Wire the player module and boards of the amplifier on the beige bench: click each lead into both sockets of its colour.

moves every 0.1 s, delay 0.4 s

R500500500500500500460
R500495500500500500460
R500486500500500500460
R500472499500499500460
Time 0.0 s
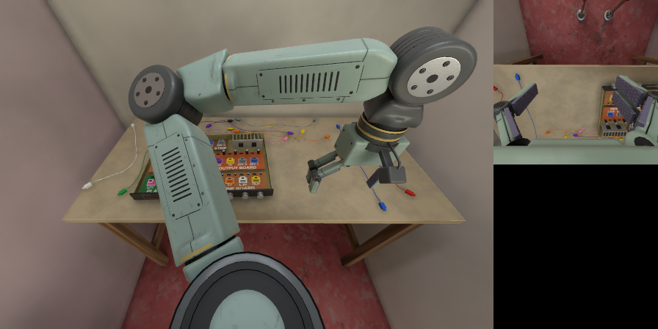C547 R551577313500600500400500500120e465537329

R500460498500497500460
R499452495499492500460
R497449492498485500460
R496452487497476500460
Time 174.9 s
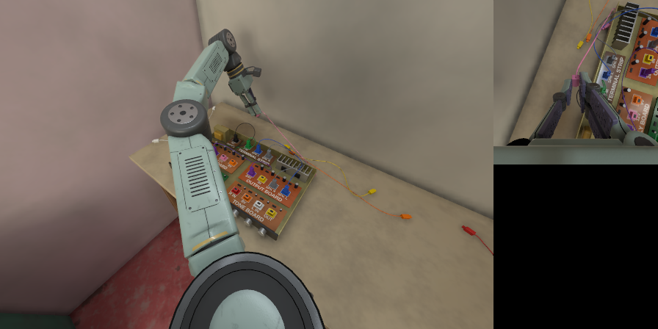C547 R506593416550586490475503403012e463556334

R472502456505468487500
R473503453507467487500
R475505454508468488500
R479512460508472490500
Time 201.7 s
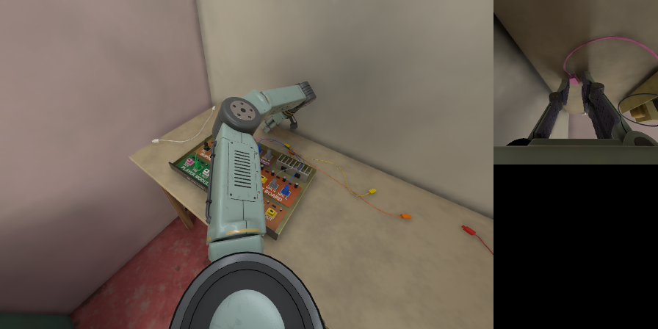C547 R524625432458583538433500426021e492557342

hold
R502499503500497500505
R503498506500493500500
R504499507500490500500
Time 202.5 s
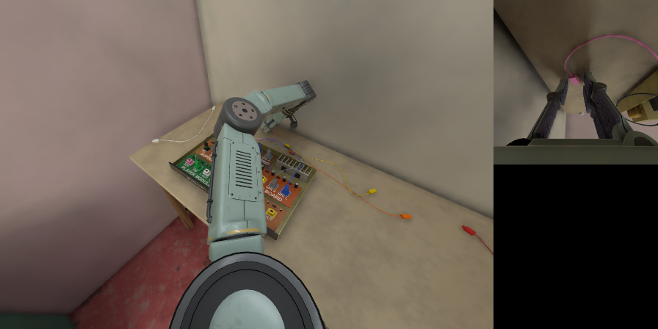C547 R524624433456583535437500422026e494558342

R497500497500497500500
R498500495500495500500
R497500493500493500500
R496500492500492500500
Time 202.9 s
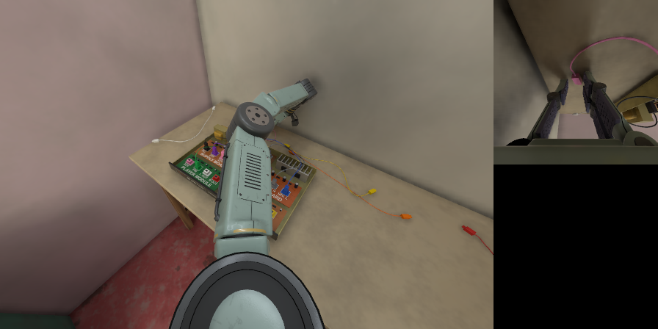C547 R524625435453583531445500417024e501561343

R496500492500492500500
R497500494500493500500
R498500496500495500500
hold
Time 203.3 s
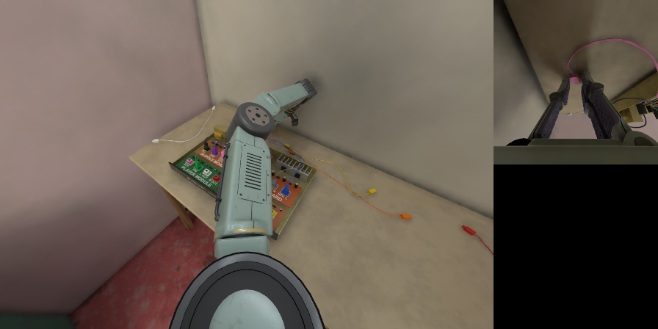C547 R523625432451583527452500413020e501561343

hold
R500501500
hold
hold
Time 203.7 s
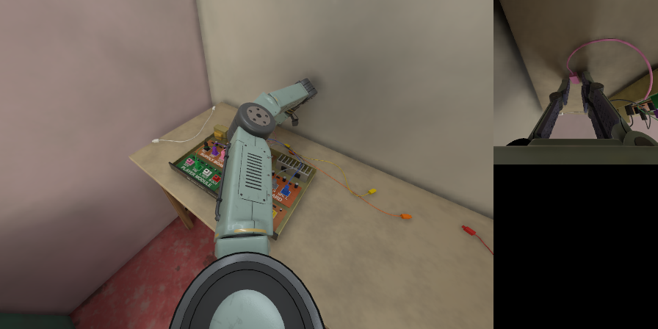C547 R522625430449583523459500409020e501561343

hold
R502501501500498500500
R504502503500496501480
hold
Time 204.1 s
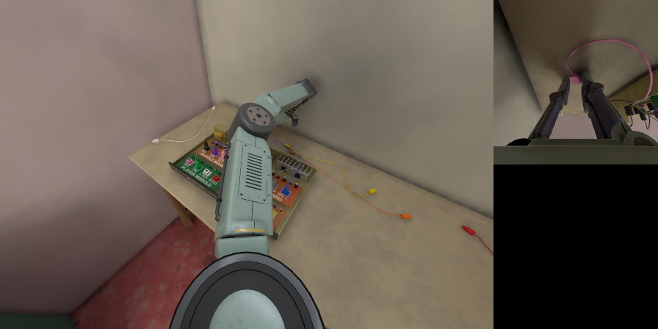C547 R522625430449583523459500409020e501562343

hold
hold
hold
hold
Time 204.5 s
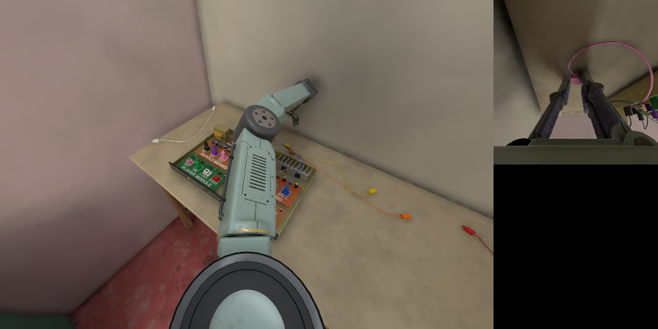C547 R523625431447583521463499407018e505563343

hold
hold
hold
hold
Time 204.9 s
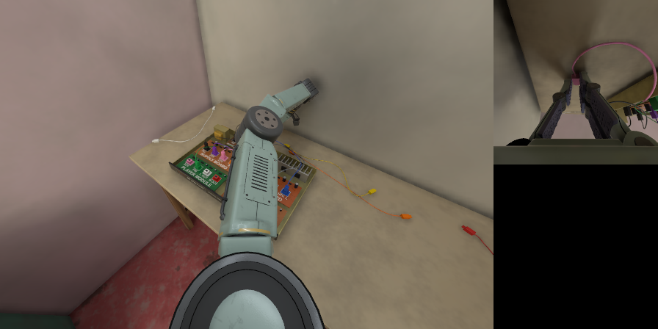C547 R523625431447582521463499407012e506564343

R500492500
R499481500
R498466497500502499500
R496457492500505498500
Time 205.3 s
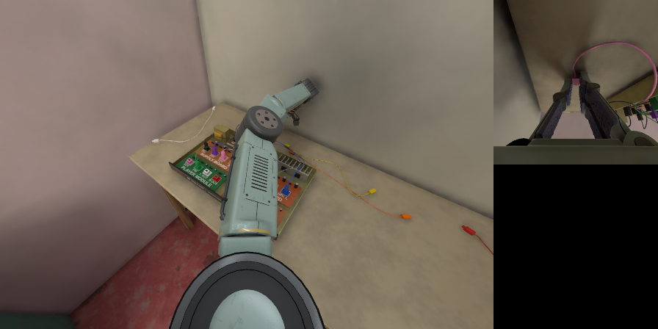C547 R523625431447582521463499407012e506564343

R489452483499510497500
R483453474497516495500
R475459464495523494500e422460475
R471467455494529493500
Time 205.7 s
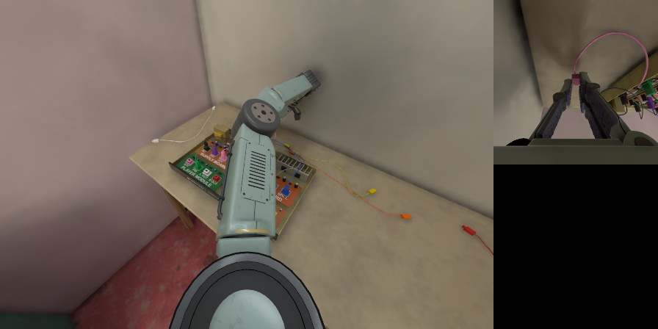C547 R522616430449583522460500408012e504559342

R466479449492532492500e411486458
R461489446490536492500e408517457
R457496453490536493500e419531457
R455498467490532495500e440526460
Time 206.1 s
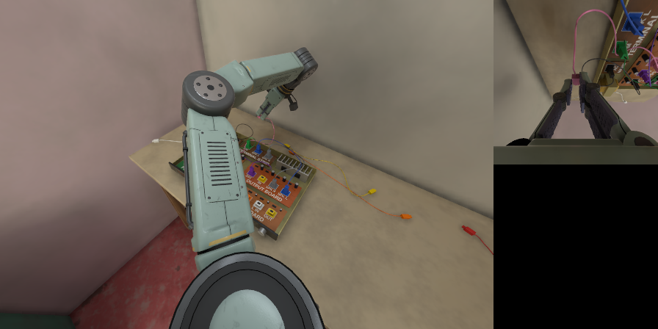C547 R515598418462587531437501422012e479542336

R460499481491526497500
R472500493494517498500
R482501498497510499500
R492501500
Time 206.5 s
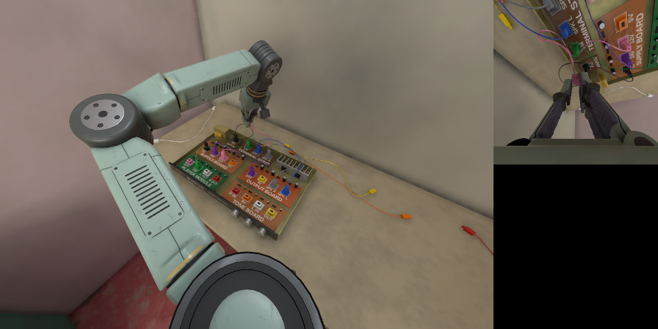C547 R498593397488593534407502462012e443544318

R498500500499501500500
hold
hold
hold
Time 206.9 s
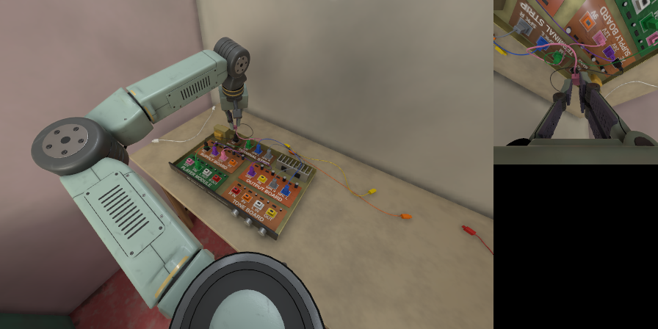C547 R488592394497596528401502483012e432549309

B494499500
B481496500
R500499499 B466493500
B460491500
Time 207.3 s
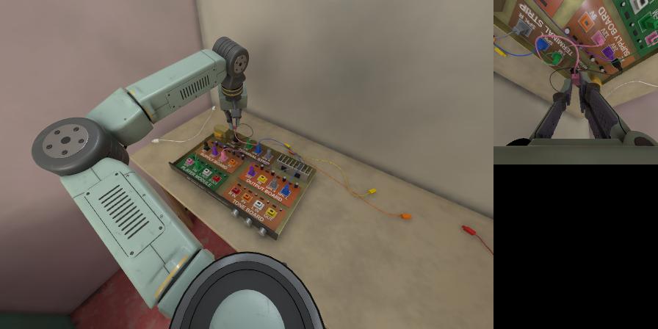C547 R488592394497596528401502484012e432549309

B463492500
B478495500
hold
hold
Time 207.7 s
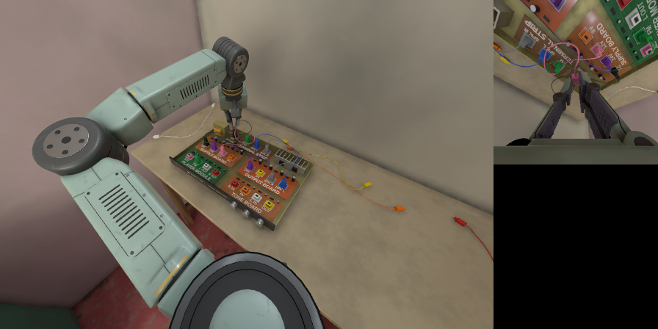C547 R488592394497596528401502484012e432549311

hold
hold
hold
hold
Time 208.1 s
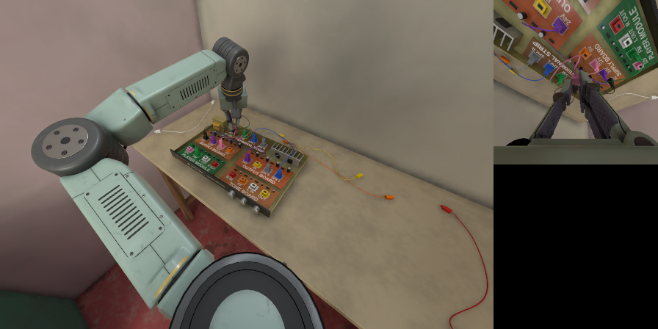C547 R487592394497596528401502484012e432549309

hold
R498499500497497499500
R495498501493493498500
R489499503487487496500
R483500503482480493500
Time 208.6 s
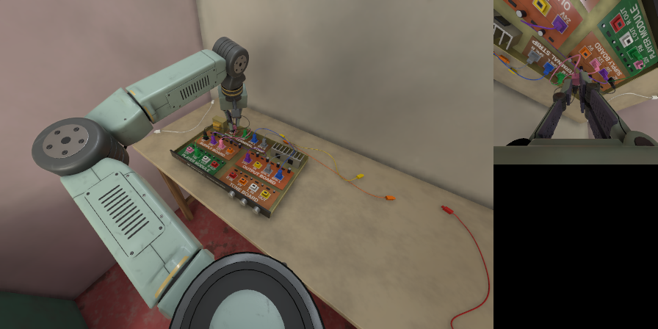C547 R487592394497596528401502484012e432549309

R476500504478472489500
R471501504476467485500
R469502502477465482500
R467502501481463480500e499509502
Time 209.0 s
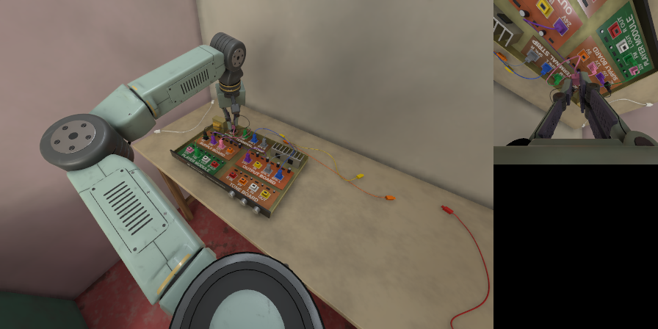C547 R485592395498598518404503474012e435548312

R465502500485462478500e488511492
R464501498489461478500
R466502496493462478500
R466502495496461479500
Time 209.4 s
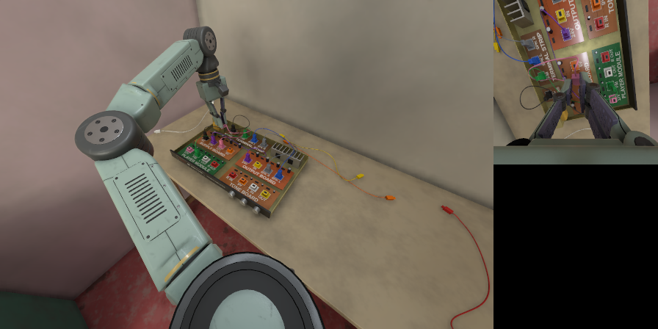C547 R474592396518597488426505433012e440552318

R468502494499462482500
R470502493502462484500
R472502493504462486500
R472502493505461488500
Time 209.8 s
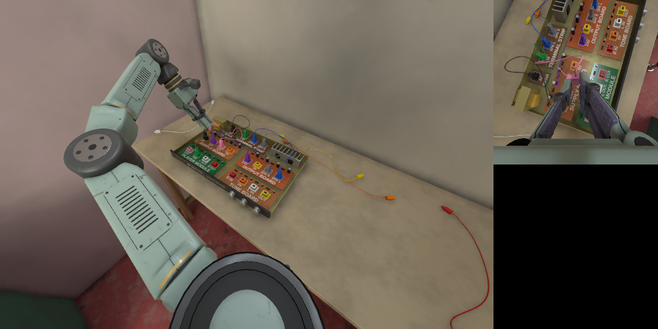C547 R459593395555583492476507403012e431559311

R475503493505464491500
R479507494505468494500
R484516496504475497500
R489525497502482499500
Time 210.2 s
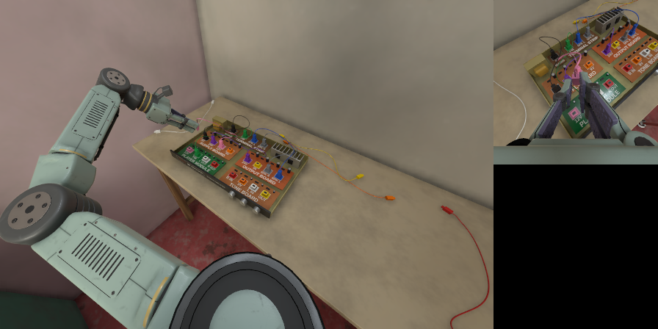C547 R446594393568567529534507406012e415570286

R494531499501490499500
R498531499500496499500
R499527500500498500500
R500519500
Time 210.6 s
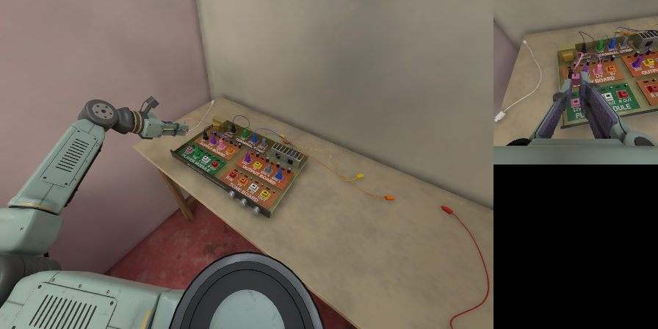C547 R437598390552558562573508432012e409575263

R500510500
hold
hold
hold
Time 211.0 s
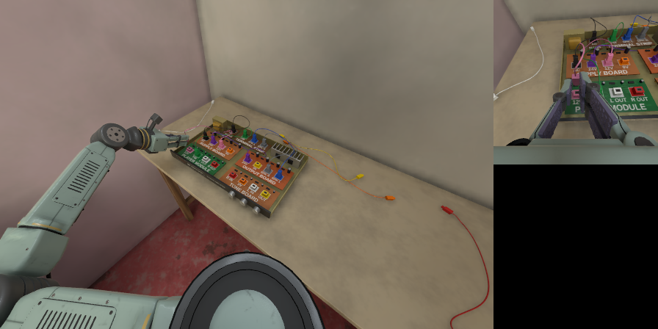C547 R436610390546557568579507440012e409581258

hold
hold
R500499500
hold
hold
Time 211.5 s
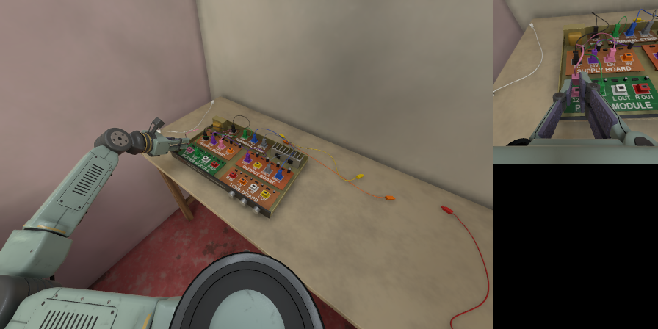C547 R436613390546557568580508440012e409582258

hold
R499504499501500500500
R499508498502500500500
R499511499
R500510500
R500508500
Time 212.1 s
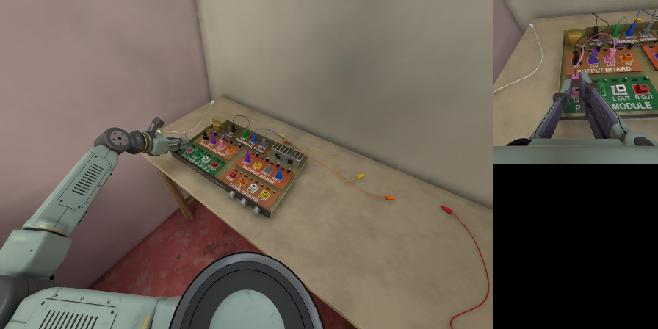C547 R436612390546557568579508440012e409582258

R500506500
R500505500
R500505500
R501506500
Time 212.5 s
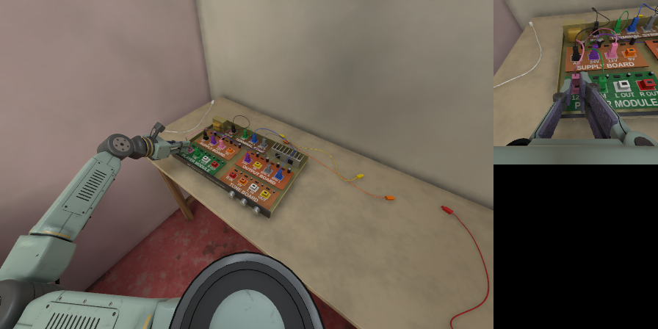C547 R435617389546556569579509440012e410585257

R501508501499500501500
R501509501498500501500
R501512501
R501514501497500501500
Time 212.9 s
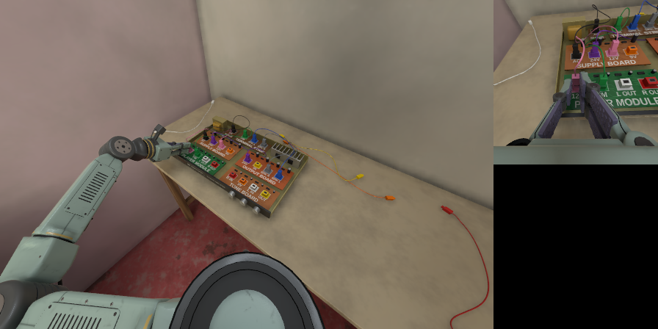C547 R435618390546556569580509440012e410587257

R501516502
R501517502496500502500
R501516502496500503500
R501517502
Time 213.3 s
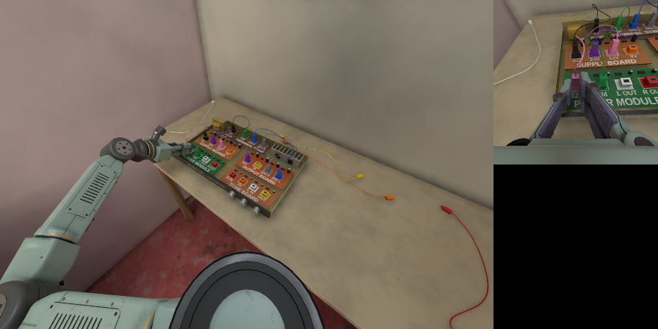C547 R435619390546555569580509440012e410587257

R502517503
R501517502496500502500
R501516502
R501510502498501501500
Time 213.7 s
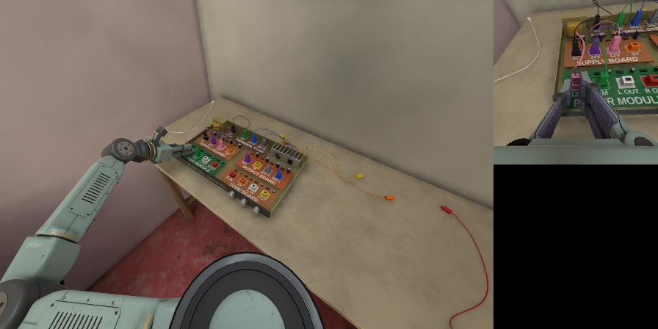C547 R435621390545557569580509440012e410587258

R500504501500501500500
R500503501
hold
hold
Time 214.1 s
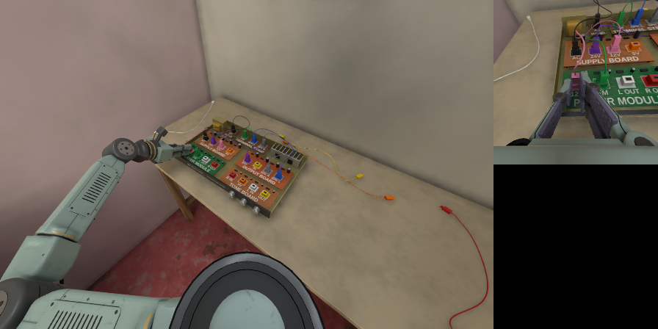C547 R435621390545557569580509440012e410587258

R500504501499500501500
R500506500
R501508501498500501500
R501511501
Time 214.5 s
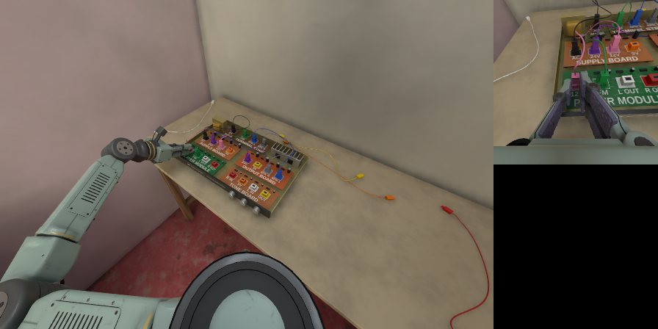C547 R435621390546557568579508440012e410587257

R501513501497500502500
R501515501
R501516501
R501518501496501502500
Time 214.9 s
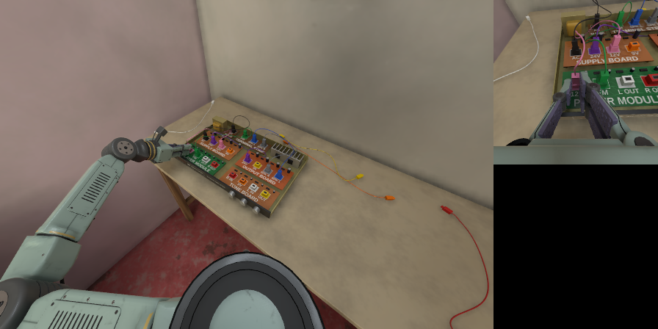C547 R435621390546557568579508440012e410587258

hold
R501517501
R501510501498500502500
R500504500500500500500
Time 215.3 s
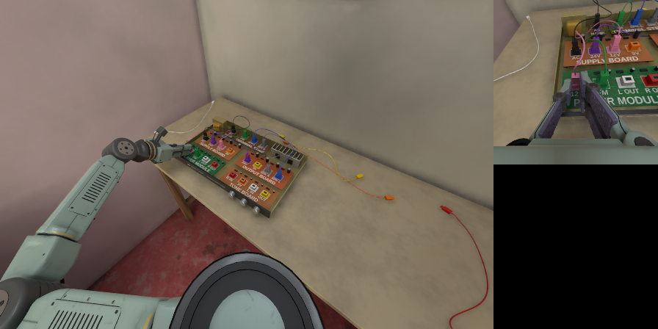C547 R435621390545557568580508440012e410587258

R500502500
hold
hold
R500501500
R500499500
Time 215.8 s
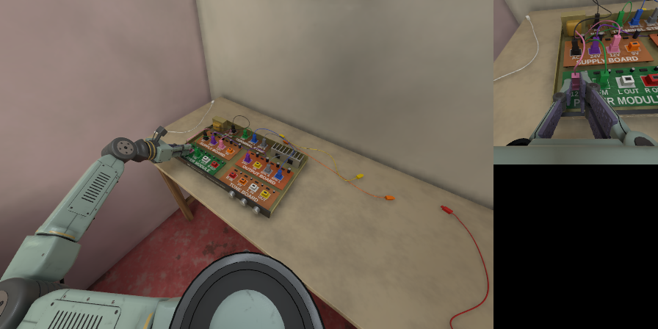C547 R435621390546557568579508440012e410587258

hold
hold
R500499500500500500518
R500500500
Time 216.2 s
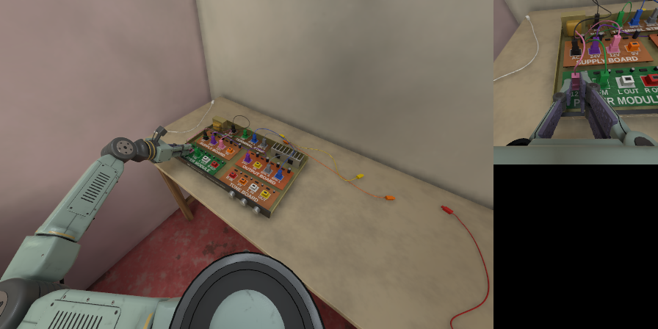C547 R435621389546557568579508440012e410587257

hold
hold
R499499498498500501500
R497495495496500503500
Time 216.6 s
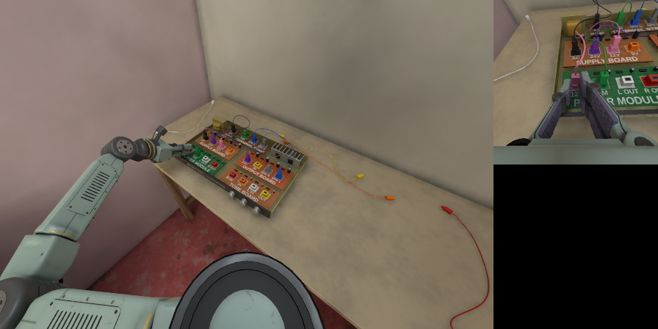C547 R435620389546558568579508440017e410586258

R496487493493500505500
R495480492492500506500
R497470494492501506500
R501464498493503505500
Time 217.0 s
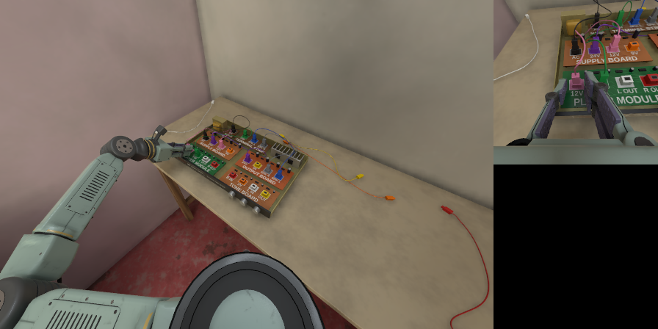C547 R435620389545559567579507440030e410586258

R510461504492511505500
R518462510488521506500
R532470516484533510500
R543479520482542514500
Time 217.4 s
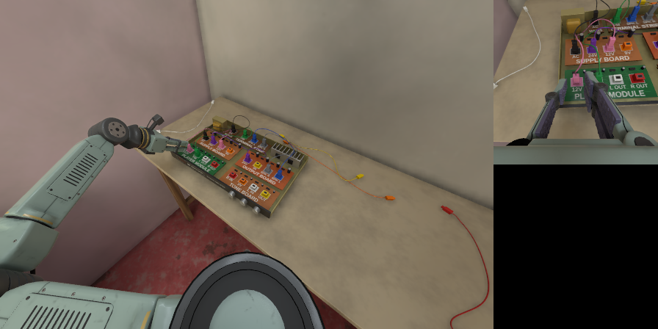C547 R434610386540570559578507438030e409573259

R552488522483546517500
R558494522485548520500
R561499521490547522500
R564500520494546523500
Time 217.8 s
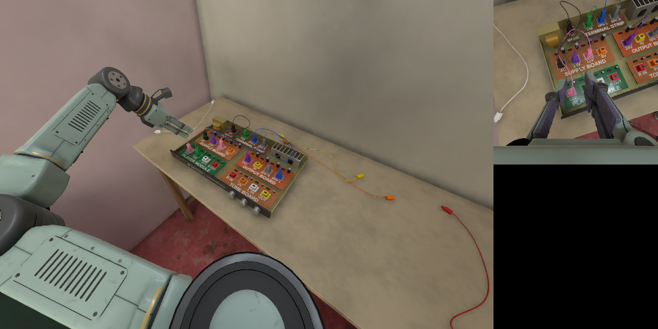C547 R443596391547583529551501414030e414559279

R566500519498544524500
R566501517501540523500
R565501516504536520500
R563501515506533518500
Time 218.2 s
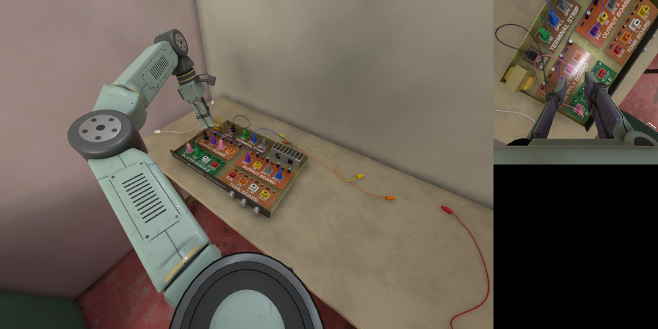C547 R467593399525596486487489402030e439550316

R562501514508528516500
R562501514508524514500
R561502514508520512500
R561503514508518511500
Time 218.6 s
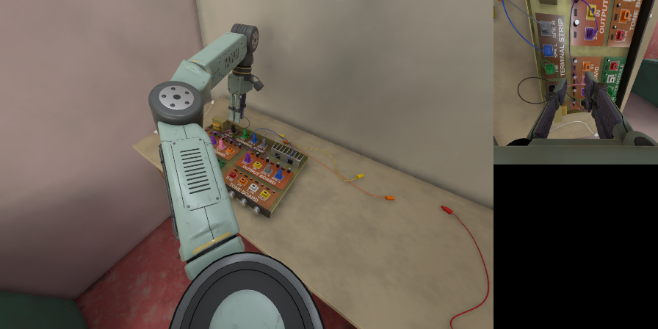C547 R494593407485598485441479422030e466545332

R556510513507513509500
R551520512506509507500
R540532510504506505500
R528539507503504504500
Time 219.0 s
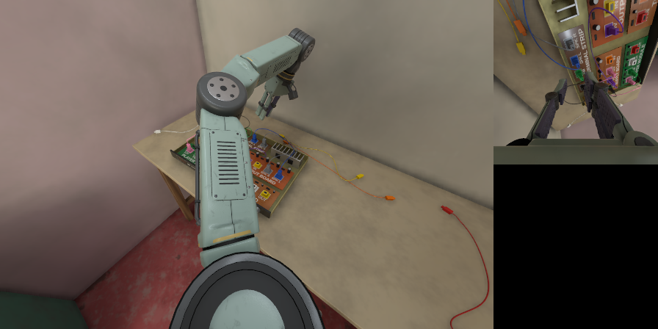C547 R520594412463593504422472443030e486543337

R517542505
R508539502
R502533501
R500523500
